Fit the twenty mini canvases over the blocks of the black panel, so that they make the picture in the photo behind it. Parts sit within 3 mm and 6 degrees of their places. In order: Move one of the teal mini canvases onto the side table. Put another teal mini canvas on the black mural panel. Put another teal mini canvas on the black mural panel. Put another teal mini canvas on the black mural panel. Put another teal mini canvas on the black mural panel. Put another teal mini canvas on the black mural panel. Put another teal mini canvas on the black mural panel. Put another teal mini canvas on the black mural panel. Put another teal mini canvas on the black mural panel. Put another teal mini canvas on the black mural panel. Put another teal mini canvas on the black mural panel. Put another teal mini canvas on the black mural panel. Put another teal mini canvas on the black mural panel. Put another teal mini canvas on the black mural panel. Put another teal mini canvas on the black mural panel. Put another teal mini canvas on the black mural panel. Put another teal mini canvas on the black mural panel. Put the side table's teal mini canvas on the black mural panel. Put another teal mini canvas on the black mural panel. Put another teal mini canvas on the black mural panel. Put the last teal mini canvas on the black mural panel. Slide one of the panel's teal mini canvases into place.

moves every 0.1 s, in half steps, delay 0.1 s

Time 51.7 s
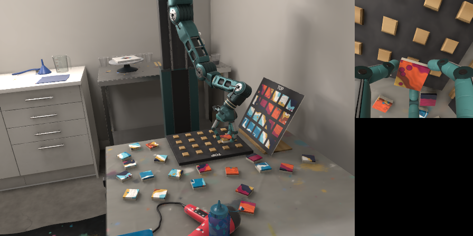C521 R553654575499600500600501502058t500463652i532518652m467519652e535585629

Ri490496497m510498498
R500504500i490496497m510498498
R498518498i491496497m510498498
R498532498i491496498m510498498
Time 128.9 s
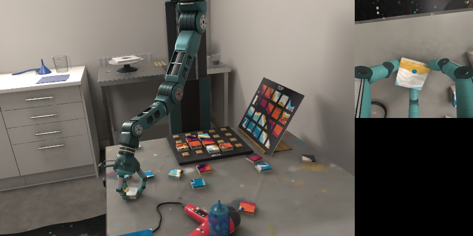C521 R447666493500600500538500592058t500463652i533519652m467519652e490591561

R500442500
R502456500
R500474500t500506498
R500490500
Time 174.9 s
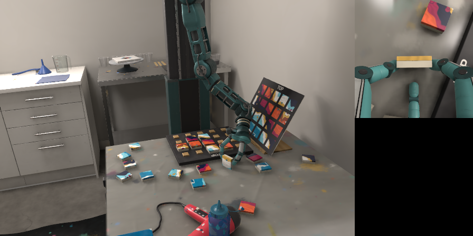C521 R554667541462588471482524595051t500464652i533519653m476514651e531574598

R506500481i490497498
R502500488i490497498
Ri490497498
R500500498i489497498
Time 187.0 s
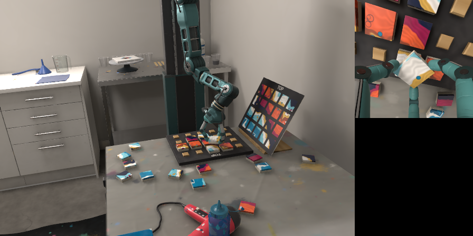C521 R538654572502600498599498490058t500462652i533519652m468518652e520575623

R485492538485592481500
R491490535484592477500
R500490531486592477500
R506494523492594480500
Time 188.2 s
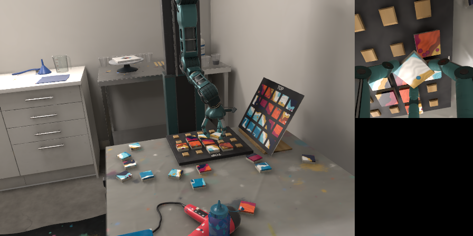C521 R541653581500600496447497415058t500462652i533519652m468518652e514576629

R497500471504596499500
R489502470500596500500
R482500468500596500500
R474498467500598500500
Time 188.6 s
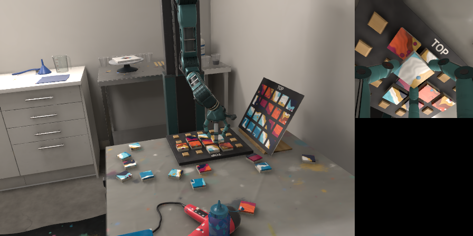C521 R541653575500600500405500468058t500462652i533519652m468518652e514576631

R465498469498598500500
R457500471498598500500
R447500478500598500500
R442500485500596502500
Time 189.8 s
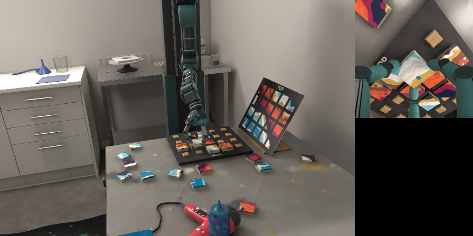C521 R519653568500600500453500588058t500462652i533519652m468518652e515574646

R502516498
R507532495500498500500
R505540495
R503538496
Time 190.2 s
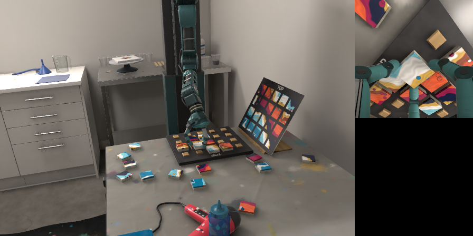C521 R520657567500600500452500588058t500462652i533519652m468518652e514575644

R500532500
R500524500
R500518502
R500512500
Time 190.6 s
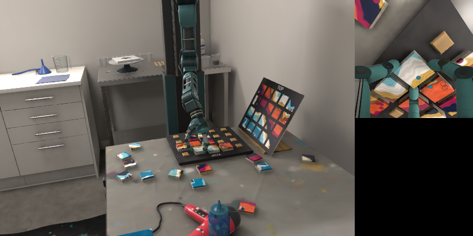C521 R520663567500600500452500588058t500462652i533519652m468518652e514575641

hold
R500502500
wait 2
R500500500t500504499i495497499m505496498
R500498500t500501500i498499500m502499500
Rt500499500i501500500m499500500
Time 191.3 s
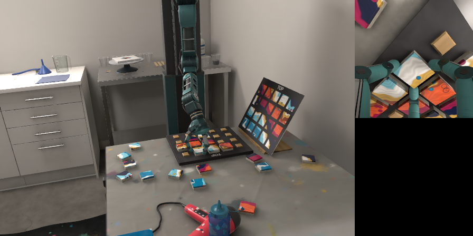C521 R520665567500600500452500588058t500462652i533519652m468518652e514575640

Rt500499500i501501500
R500498500t500498500i502501500m499501500
R500496500t500498500i502501500m498501500
R500488500t500497500i503502500m497502500
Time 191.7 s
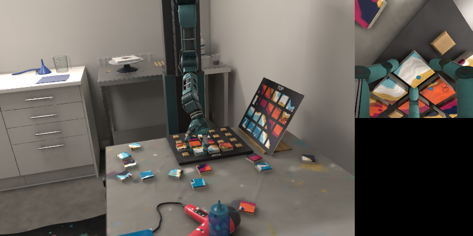C521 R520664567500600500452500588063t500460652i535520652m466519652e514575641

R500480500t500497500m496502500
R500468500
R500458498500496500500
R501460494500488500500
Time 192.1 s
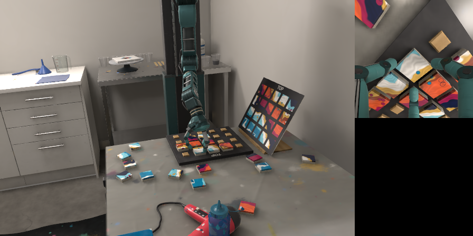C521 R520659567500600500452500588069t500457652i537521652m463521652e514575642

R500472488500478500500t500499500
R499490482502464500500
R499502475502450500500
R495510475500446500500
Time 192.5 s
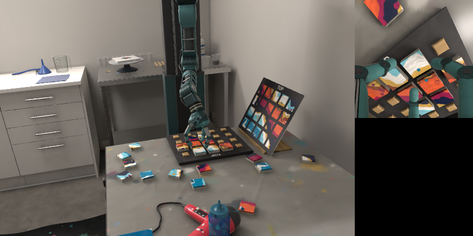C521 R520654564500600500436500577070t500456652i537522652m463522652e514575641

R490510478500448500500
R490506488500462500500
R493502495500478500500
hold
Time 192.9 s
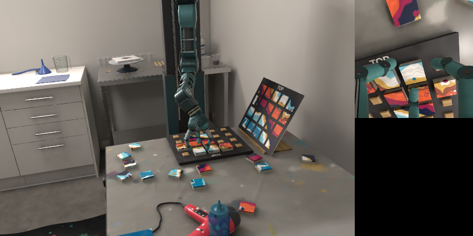C521 R518656560500600500415500552070t500456652i537522652m463522652e514576631

hold
R500500500500500500500
hold
hold
B501500500
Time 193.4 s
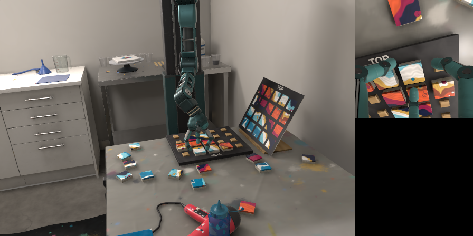C521 R518656560500600500414500551070t500456652i537522652m463522652e514576630

B509500500
B525500500
R501502496 B541500500
B551500501
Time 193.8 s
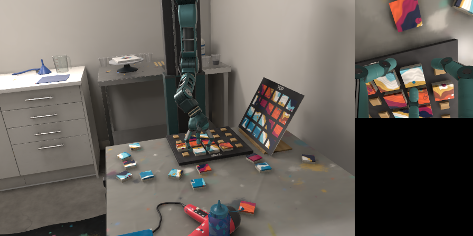C521 R519655556500600499414500551070t500456652i537522652m463522652e514576627

B552500501
B546500501
B532500500
B515500500
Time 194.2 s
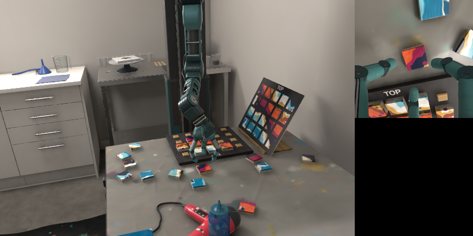C521 R523657533500600501414499551070t500456652i537522652m463522652e518576606

hold
hold
hold
hold
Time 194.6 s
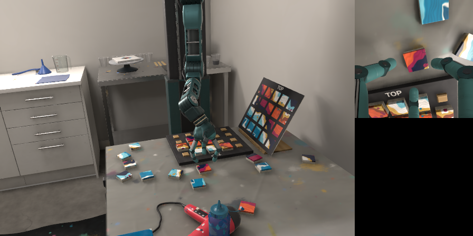C521 R524656533500600500414500550070t500456652i537522652m463522652e519576603

hold
hold
hold
hold
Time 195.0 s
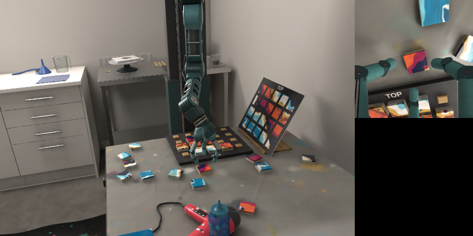C521 R524656532500600500414500551070t500456652i537522652m463522652e519576603

hold
hold
R501524496
R499546494
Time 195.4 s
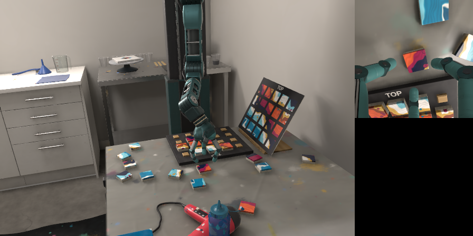C521 R524656533500600500414500551070t500456652i537522652m463522652e519576603

R499554496
R498548498
R500538500
R500526502
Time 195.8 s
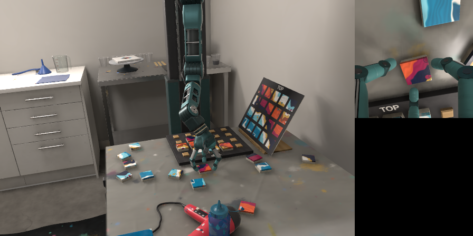C521 R523667532500600500414500551070t500456652i537522652m463522652e518575597

hold
R500502500
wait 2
Rt500504500i496498500m504498500
R500498500
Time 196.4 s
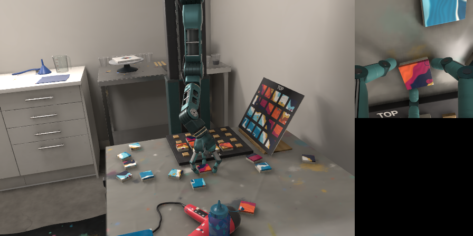C521 R523669532500600500414500551070t500456652i537522652m463522652e518575595

Rt500504500i496498500m504498500
Rt500504500i496498500m504498500
Rt500504500m504498500
R500498500t500500501i499500500m501499500
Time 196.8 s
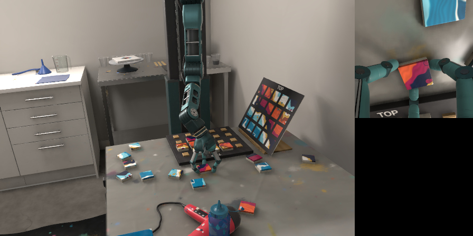C521 R523669532500600500414500551061t500461652i533519652m467519652e518575596

R500486500t500503500i495497499m505497499
R500472500t500506498i492495497m509495497
R502452500i492495498
R502440502500496500500t500508498i491495498m509495498
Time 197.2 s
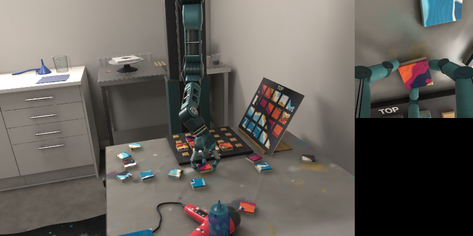C521 R523666532500600500414500551058t500461653i532519652m468518652e518575597

R507444507500478500500
R514458513502458500500i492495498
R523476521502434500500
R528490526500416500500
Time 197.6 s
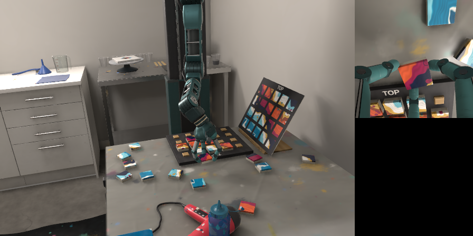C521 R525655534500600500407500537058t500462652i532518652m468518652e519576602

R531498528500406500500
R533500531500402500500
R534500533500402500500
R534498533500402500500
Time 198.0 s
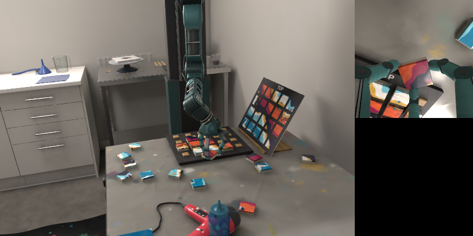C521 R531654539499600499403499474058t500462652i532518652m468518652e519575598

R534496533496402501500
R532494533489404502500
R532494535483406503500
R532492535477408504500
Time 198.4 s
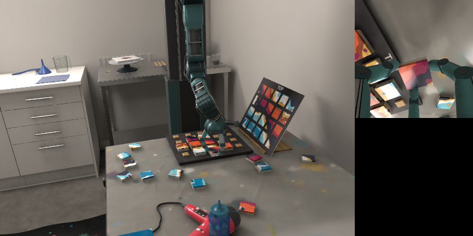C521 R538653546500600495443495418058t500462652i532518652m468518652e520575597

R532492535475406501500
R530492534479406502500
R529494530483404503500
R529496528487404506500
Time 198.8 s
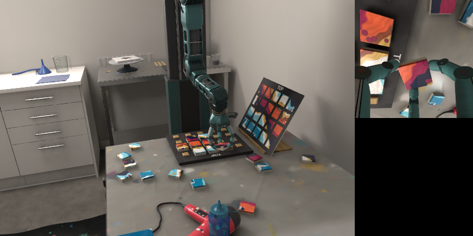C521 R545652553506598480506480402058t500462652i532518652m468518652e518576606

R529498528492404509500
R529500528496404511500
R531502528500402512500
R531504528501404515500i492494498
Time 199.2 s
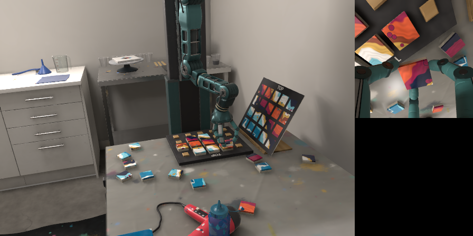C521 R550651558514597480561476425058t500462652i532518652m468518652e515575608

R533504529505404519500i493494498m508494497
R533506529506406522500i493494498m508494497
R535506529506406522500i493494498m508494497
R535506531506406520500i493494498m508494498
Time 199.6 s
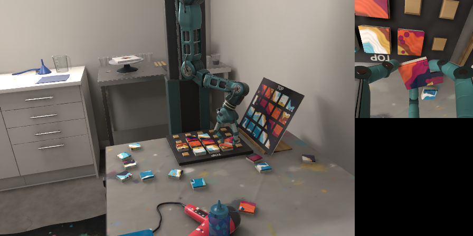C521 R557652565511599493599488490058t500462652i532518652m469518652e517576605

R534504533503404515500i493494498m508494498
R534504533502404511500i493494498m507494498
R529502532501410506500i493494498m508494498
R525500527502422502500i493494498m508494498
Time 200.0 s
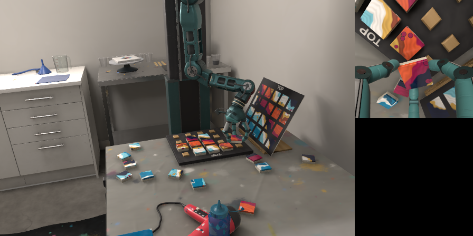C521 R564653572501600500584499555058t500462652i532518652m468518652e519576604

R517500517500446500500i493494498m508494498
R511500508500470498500i493494498m508494498
R504500503500488498500i493494498m508494498
R502500502500496500500i493493498m508494498
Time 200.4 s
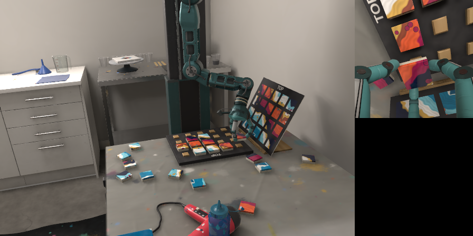C521 R568653576500600500554500584058t500462652i532518652m468518652e517576604

Ri493493498m508494497
Ri493493498m508494497
R500502500i493493498m508494497
R500516502i493493498m507494498
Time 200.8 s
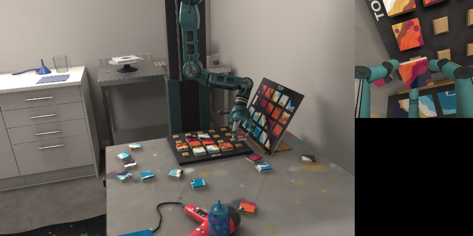C521 R568653576500600500552500585058t500462652i532518652m469518652e516576604

R501530504500502500500i493493498m507494498
R501538504i493493498m507494498
R500536502i493493498m507494498
R500530500i493493498m507494498
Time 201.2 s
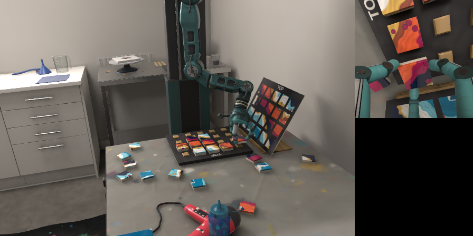C521 R568659576500600500553500585058t500462652i532518652m468518652e518576604

R500524500i493493498m507494498
R500518500i493493498m507494498
R500512500i493493498m507494498
R500506500i493493498m507494498
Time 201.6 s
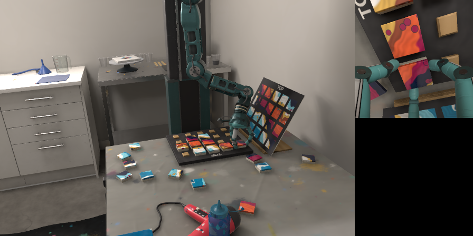C521 R568664577500600500553500585058t500462652i532518652m468518652e521576603

Ri493493498m507494498
Ri493493498m507494498
Ri493493498m507494498
Rt500506499i495495499m505495499
Rt500502500i498498500m502498500
R500500500t500499500i501500500m499500500
Rt500499500
R500500500t500498500i502501500m498501500
R500498500t500498500i502501500m498501500
R500494500t500496500i504502500m496502500
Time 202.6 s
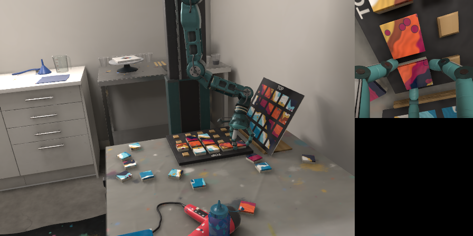C521 R568665577500600500553500585062t500459652i534519652m467519652e521576603

R500488500t500497500m496502500
R500480500i503502500
R500468498m498501500
R503458494500498500500
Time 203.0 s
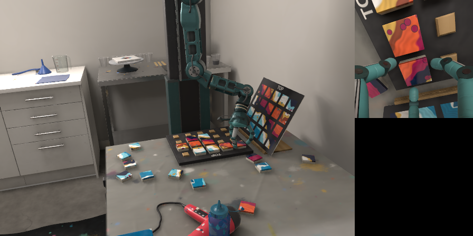C521 R569661577500600500553500585070t500456652i537521652m463521652e520576603

R511462476500492500500
R521472453500486500500
R537488426500478500500
R546502409500470500500
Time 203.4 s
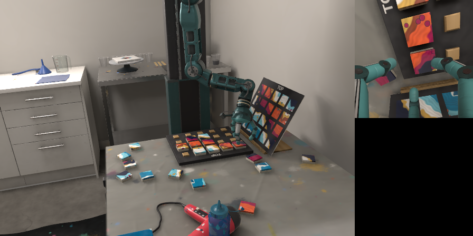C521 R572654570500600500547500588071t500456652i538522652m462522652e519576604

R549510403500468500500
R543510412498472500500
R530506439498480500500
R517502466
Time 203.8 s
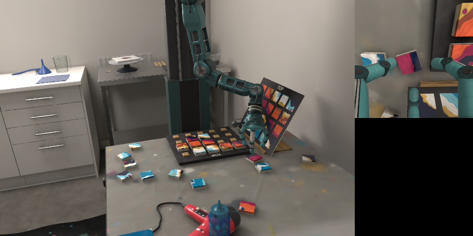C521 R581656551500600501528500596071t500456652i538522652m462522652e530575598

R507500487498496500500
hold
hold
hold
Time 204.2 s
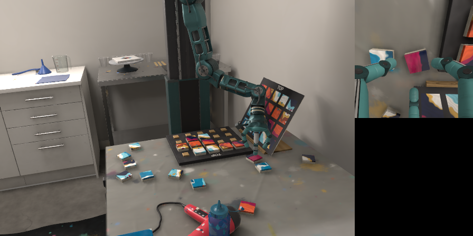C521 R582656549500600500525500597071t500456652i538522652m462522652e533574596

R497524504
R493546505500502498500
R493554503
R498548500
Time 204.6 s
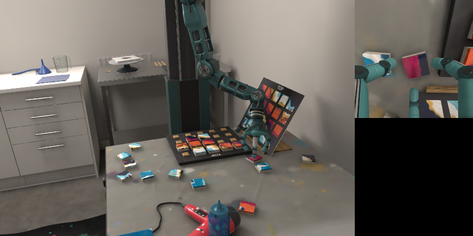C521 R581662549500600500526500597071t500456652i538522652m462522652e534574595

R502536498500500500500
R500524500
hold
R500504502
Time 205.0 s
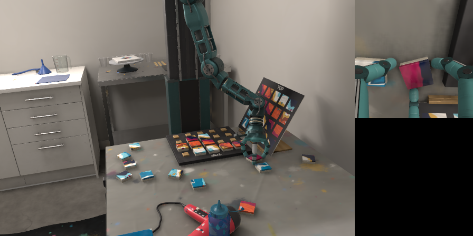C521 R581669549500600500526500597071t500456652i538522652m462522652e539572592

R500500500
hold
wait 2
R500498500t500505500i496498500m504498500
hold
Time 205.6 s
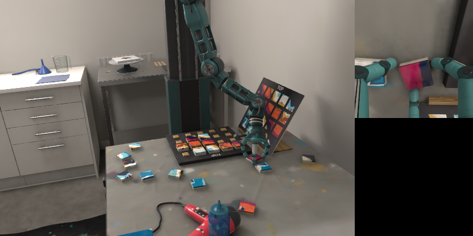C521 R581669549500600500526500597070t500456652i538522652m462522652e539572592

Rt500505500i496498500m504498500
Rt500505500i496498500m504498500
Rt500501500i499499500m501499500
R500498500t500504499i495497499m505497499
R500486500t500506498i491495498m509495498
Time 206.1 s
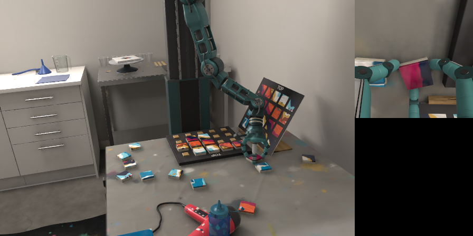C521 R581669549500600500526500597061t500462653i534520652m466519653e539572592

R500470500
R500452502t500507499i491495498m509495498
R495440507
R479444525500504500500
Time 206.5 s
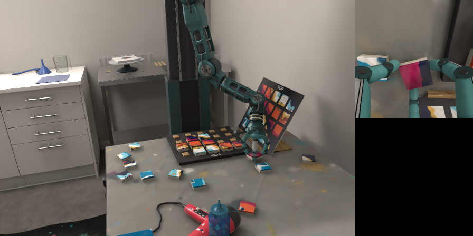C521 R581663549500600500526500597058t500463652i533519652m468519652e535574595

R461456545500510500500t500507498m508495498
R437476576500516500500
R419490597500520500500
R408498607502522500500
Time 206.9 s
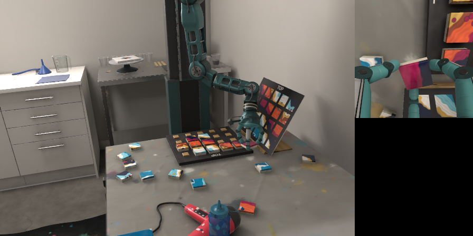C521 R574654558501600500532500595058t500463652i533519652m468519652e523575602

R408500609502522500500
R413500604502522500500
R424500591502520500500
R446500561502514500500
